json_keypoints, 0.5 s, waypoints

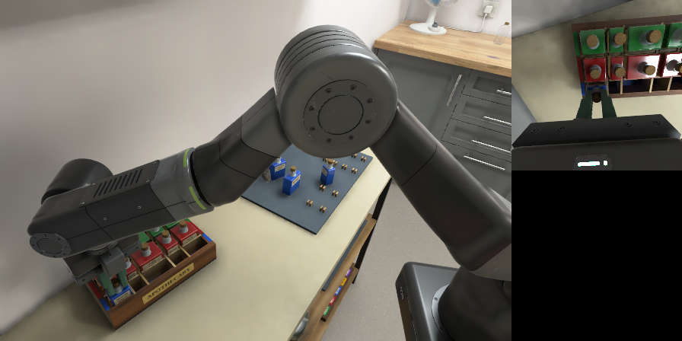R 722 57 91, 0 0 -100, -57 -82 0, 14. Base. Camera 432 375 638, 10 -79 -61, -99 -16 4
{"arm": {"points": [722.0, 56.7, 210.7, 732.0, 70.6, 90.7, 712.3, 42.5, 90.7]}, "base": [0.0, 0.0, 0.000]}

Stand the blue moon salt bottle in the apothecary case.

{"arm": {"points": [721.5, 56.5, 206.9, 735.1, 75.4, 86.9, 708.4, 37.4, 86.9]}, "base": [0.1, 0.1, 0.000]}
